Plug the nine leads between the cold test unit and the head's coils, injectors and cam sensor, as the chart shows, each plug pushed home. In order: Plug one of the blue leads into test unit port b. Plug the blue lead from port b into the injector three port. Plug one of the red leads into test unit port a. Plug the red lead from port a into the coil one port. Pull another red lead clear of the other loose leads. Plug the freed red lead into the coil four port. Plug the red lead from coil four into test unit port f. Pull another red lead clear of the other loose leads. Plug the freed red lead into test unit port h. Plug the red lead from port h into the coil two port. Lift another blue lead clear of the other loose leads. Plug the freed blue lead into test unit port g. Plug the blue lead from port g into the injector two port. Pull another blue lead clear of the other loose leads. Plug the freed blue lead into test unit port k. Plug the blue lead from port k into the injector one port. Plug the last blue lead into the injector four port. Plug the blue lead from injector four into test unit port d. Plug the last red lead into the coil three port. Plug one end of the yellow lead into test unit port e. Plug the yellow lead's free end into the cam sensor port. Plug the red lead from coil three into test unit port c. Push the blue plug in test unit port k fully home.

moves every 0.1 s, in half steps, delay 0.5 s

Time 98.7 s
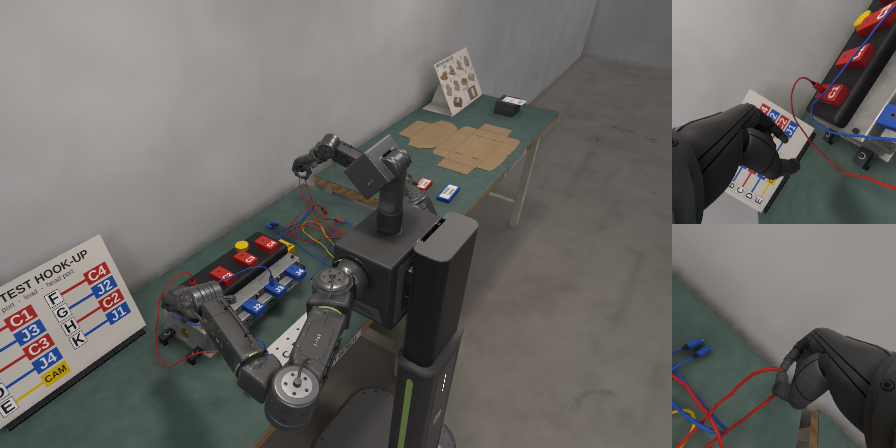C536 R467740660486599509416484551000t515531591i516544591m506538552r491536547l482535543e560728625 L404729467469595508557526422015t512480605i513441605m505464562r492466555l482467550e480706391

R524372473509500515500e520436503
R522372476508500517500e514436500 Le499494502
R520372479508500517500e508436498
R518372483508500517500e502436497
R517372484509500515500e499436494
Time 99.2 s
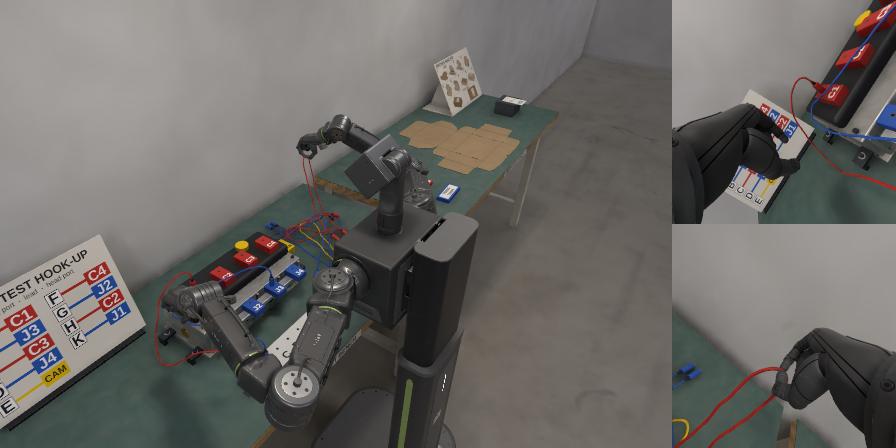C536 R472714654475596515418471549000t515531591i516544591m506538552r491536547l482535543e567715627 L404729467469595508557526422015t512480605i513441605m505464562r492466555l482467550e480706391

R514376485509500515500e497440493
R512382489509500515500e494438491
R510398492508500514500e491450492
R506416494507500511500e488460493
R504446498
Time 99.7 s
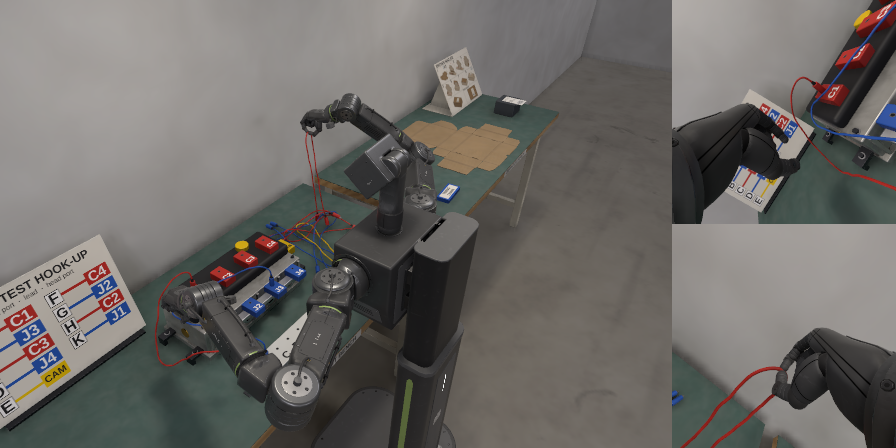C536 R475691650466592520422460548000t515531591i516544591m506538552r491536547l482535543e569704627 L404729467469595508557526422015t512480605i513441605m505464562r492466555l482467550e480706391

R503470499
R503488499
hold
hold
hold
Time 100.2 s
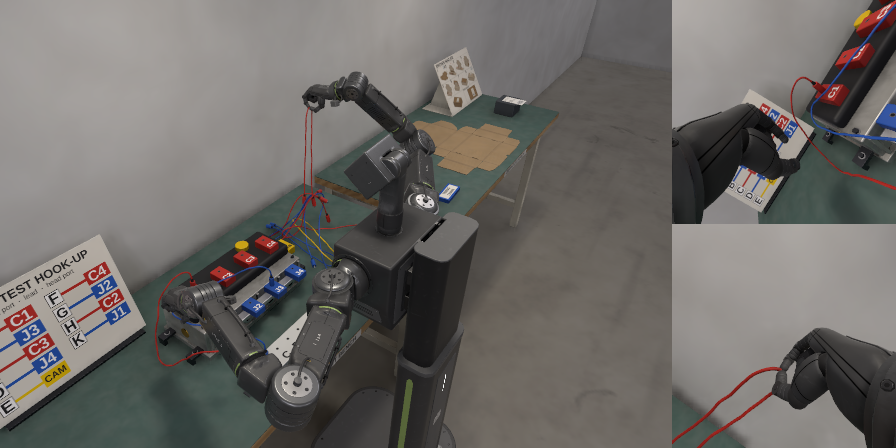C536 R476667649457587526426450545000t515531591i516544591m506538552r491536547l482535543e567692625 L404729467469595508557526422015t512480605i513441605m505464562r492466555l482467550e480706391

hold
R504498498
hold
hold
hold
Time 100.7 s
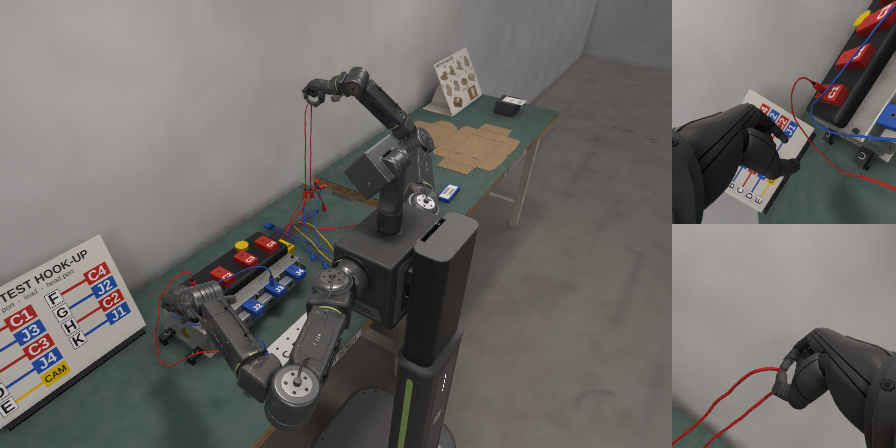C536 R476665649456586527426449544000t515531591i516544591m506538552r491536547l482535543e566692625 L404729467469595508557526422015t512480605i513441605m505464562r492466555l482467550e480706391

hold
hold
hold
hold
hold
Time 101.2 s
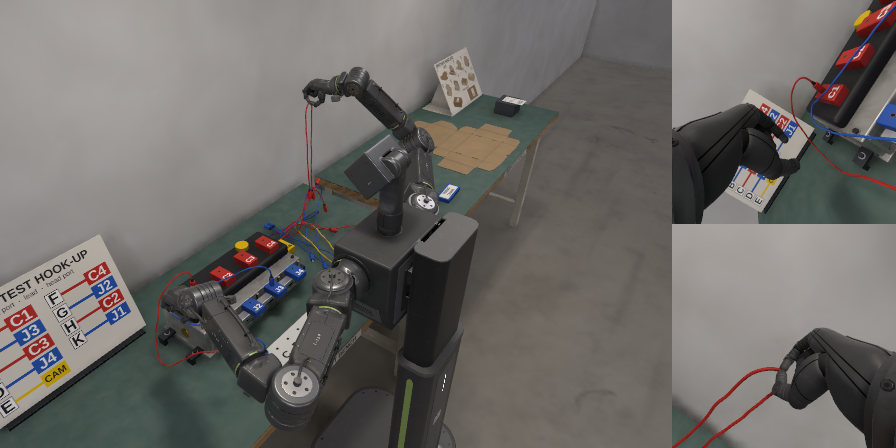C536 R476665649456586527426449544000t515531591i516544591m506538552r491536547l482535543e566692625 L404729467469595508557526422015t512480605i513441605m505464562r492466555l482467550e480706391

hold
hold
hold
hold
hold
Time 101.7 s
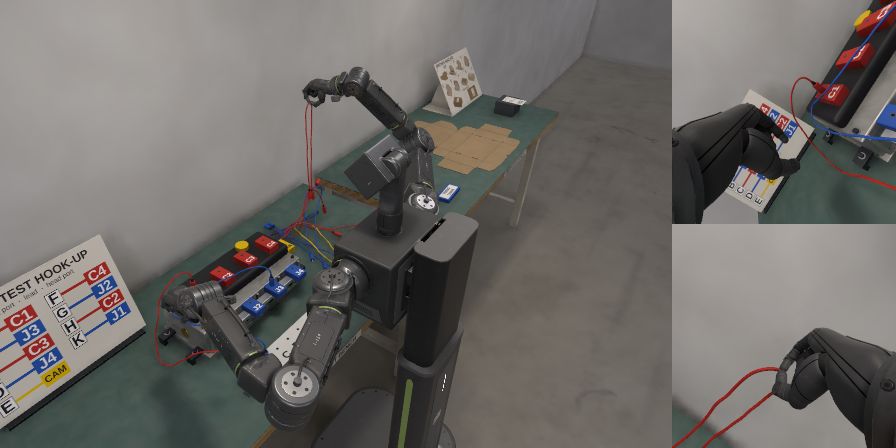C536 R476665649456586527426449544000t515531591i516544591m506538552r491536547l482535543e566692625 L404729467469595508557526422015t512480605i513441605m505464562r492466555l482467550e480706391

hold
R501446498e487460490
R503418499e487430480
R503504499e531478491
R505610496e569540503
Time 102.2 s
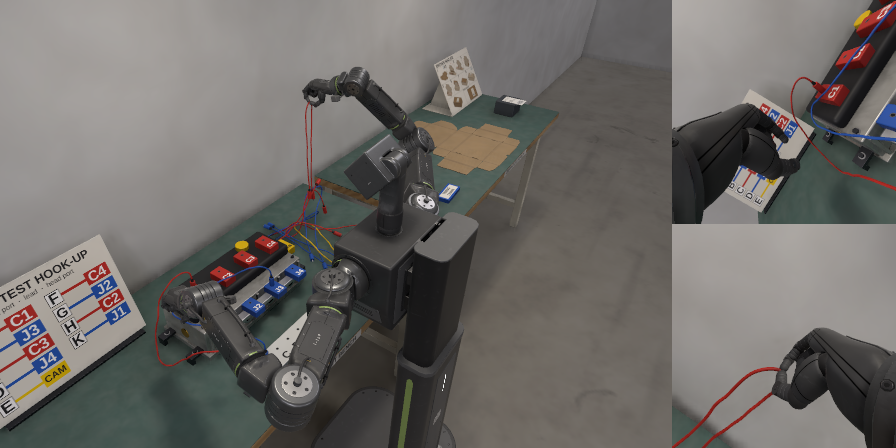C536 R476665649456586527426449544000t515531591i516544591m506538552r491536547l482535543e566692625 L404729467469595508557526422015t512480605i513441605m505464562r492466555l482467550e480706391

R504554500e533522504
R506438501e480458487
R503468499e494476494
R501580491e541530502
R501586494e543540506
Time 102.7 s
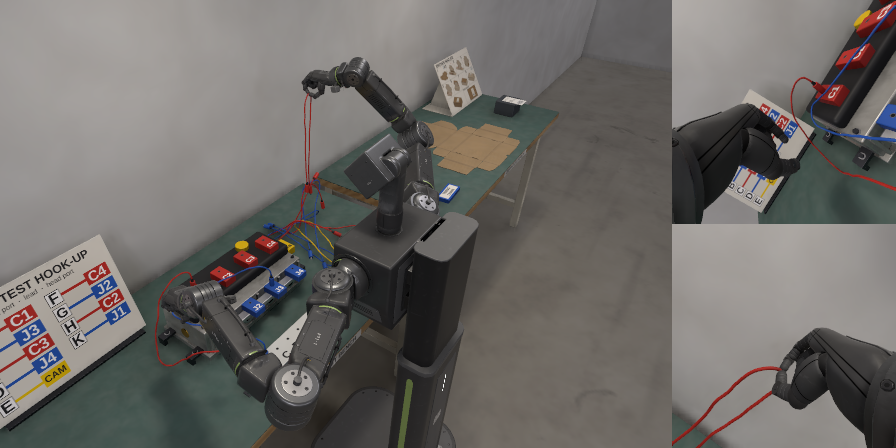C536 R476658649456586527426449544000t515532591i516544591m506538552r491536547l482535543e566685623 L404729467469595508557526422015t512480605i513441605m505464562r492466555l482467550e480706391

R507506500e507502500
R504450500
R502454497
hold
hold
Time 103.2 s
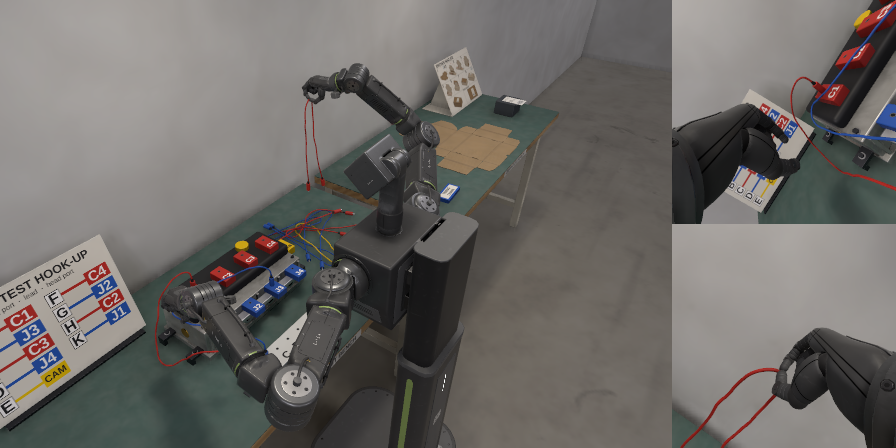C536 R476669648457586527426449544000t515532591i516544591m506538552r491536547l482535543e574689623 L404729466469595508557526422015t512480605i513441605m505464562r492466555l482467550e480706391

hold
hold
hold
hold
hold
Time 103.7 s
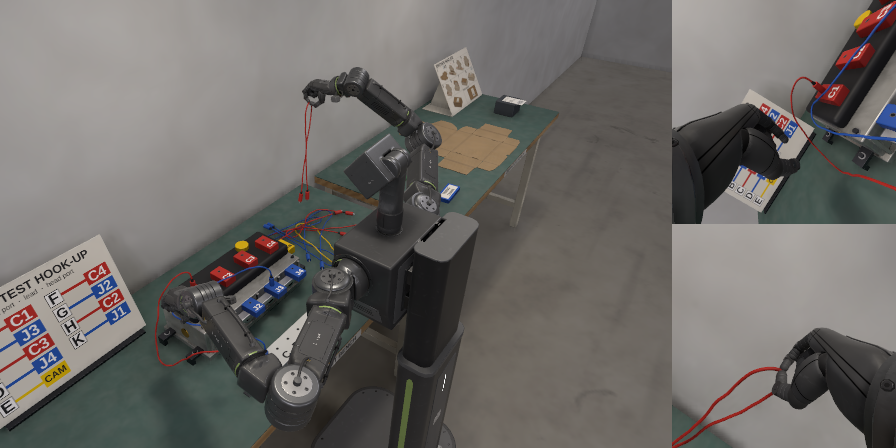C536 R476665648457586527426449544000t515532591i516544591m506538552r491536547l482535543e571686623 L404729466469595508557526422015t512480605i513441605m505464562r492466555l482467550e480706391

hold
hold
hold
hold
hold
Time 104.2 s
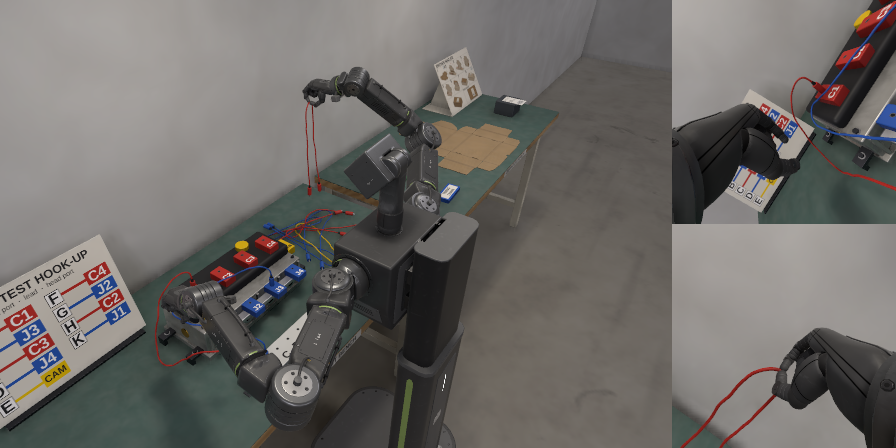C536 R476665649456586527426449544000t515532591i516544591m506538552r491536547l482535543e571686623 L404729467469595508557526422015t512480605i513441605m505464562r492466555l482467550e480706391

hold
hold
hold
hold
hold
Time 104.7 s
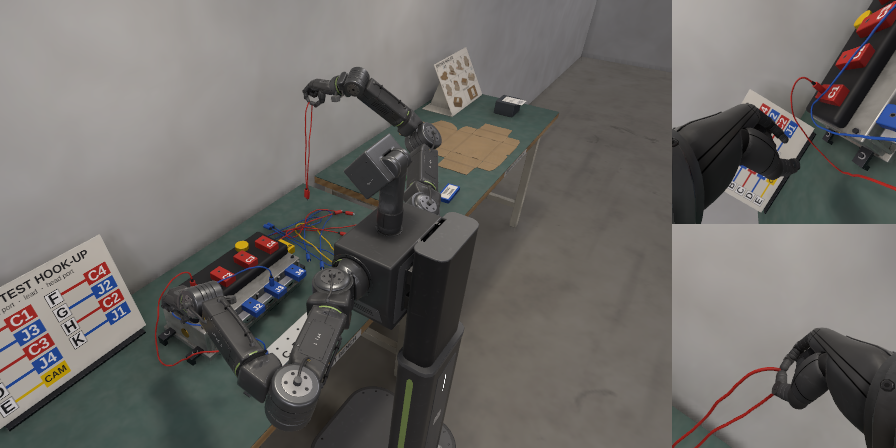C536 R476665649456586527426449544000t515532591i516544591m506538552r491536547l482535543e571686623 L404729467469595508557526422015t512480605i513441605m505464562r492466555l482467550e480706391

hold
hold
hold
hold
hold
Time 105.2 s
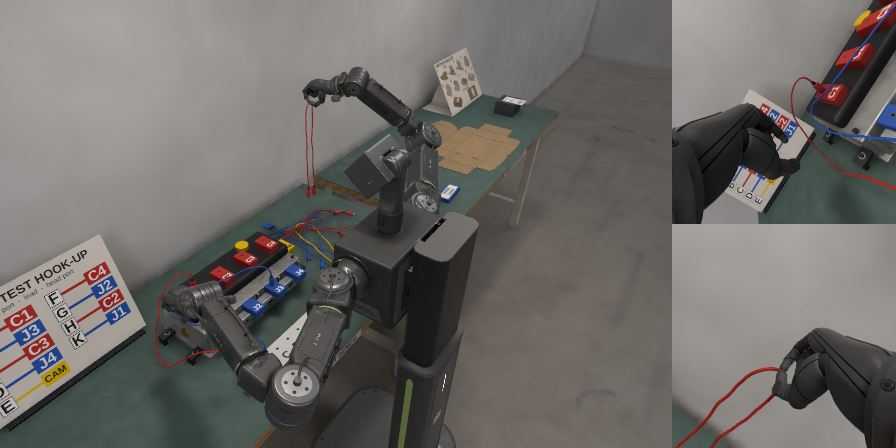C536 R476665649456586527426449544000t515532591i516544591m506538552r491536547l482535543e571686623 L404729467469595508557526422015t512480605i513441605m505464562r492466555l482467550e480706391

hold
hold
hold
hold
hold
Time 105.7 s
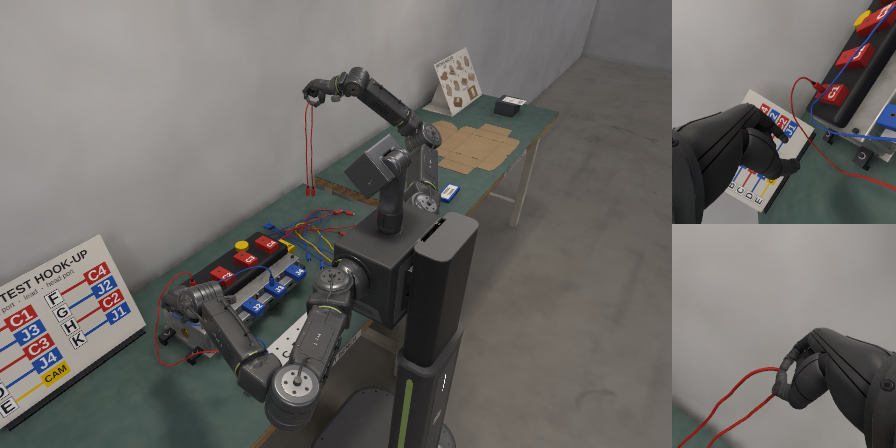C536 R476665649456586527426449544000t515532591i516544591m506538552r491536547l482535543e571686623 L404729467469595508557526422015t512480605i513441605m505464562r492466555l482467550e480706391

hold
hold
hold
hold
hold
